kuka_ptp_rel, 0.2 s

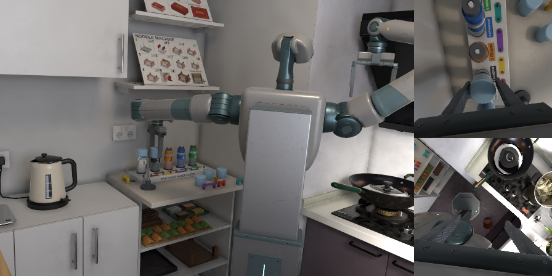R joints 32 130 25 133 -22 101 -126, 176 -328 569, 0 0 -100, -13 -99 0, 128. L joints 63 73 -66 72 -97 85 -39, 547 688 129, 0 0 -100, -60 -80 0, 70. Torso joints 823. Base. Camera -1409 -33 651, 96 21 -19, 23 -97 6

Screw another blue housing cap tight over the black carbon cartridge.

L: PTP_REL {A1 -0.56, A2 -0.16, A3 0.95, A4 -0.23, A5 -0.10, A6 0.43, A7 22.69}
